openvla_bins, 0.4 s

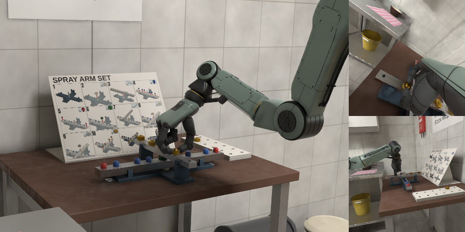R 0 113 1572, -3 98 19, -90 5 -43, 9, tips 22 36 128, 24 74 130, 8 54 76, -14 51 67. Base. Camera 487, 3 -98 -19

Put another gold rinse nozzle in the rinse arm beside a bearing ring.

129 129 129 125 222 146 0 128 128 128 128 128 128 128 128 128 128 128 128 128 128 128
